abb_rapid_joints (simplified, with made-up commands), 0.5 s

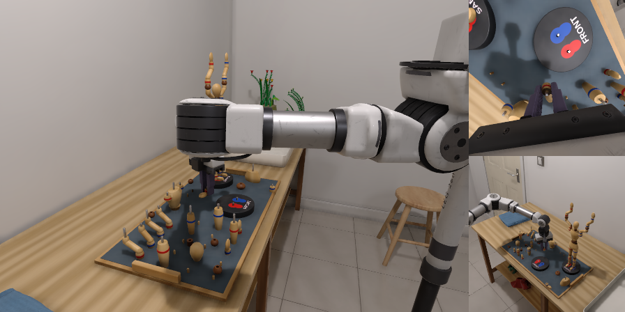R joints -25 92 100 95 88 79 45, 731 -208 86, -1 -2 -100, -91 42 0, 18. Torso joints 670. Base. Camera 395 523 486, 30 -89 -34, -94 -33 1
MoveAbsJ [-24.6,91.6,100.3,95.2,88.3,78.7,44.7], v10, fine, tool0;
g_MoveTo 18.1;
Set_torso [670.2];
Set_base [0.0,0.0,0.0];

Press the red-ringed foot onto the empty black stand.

MoveAbsJ [-25.2,93.1,99.4,102.3,88.0,79.0,-13.3], v100, fine, tool0;
g_MoveTo 0.0;
